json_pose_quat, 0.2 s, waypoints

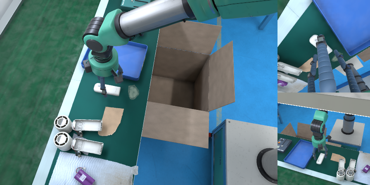R 953 -87 36, 0 0 -100, 0 -100 0, 84. Camera 785 333 825, 4 -46 -89, -98 -17 4
{"arm": {"position": [0.953, -0.087, 0.036], "rotation": [0.001, -1.000, 0.000, 0.002], "gripper": 0.084}}

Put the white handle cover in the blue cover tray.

{"arm": {"position": [0.955, -0.089, 0.031]}}
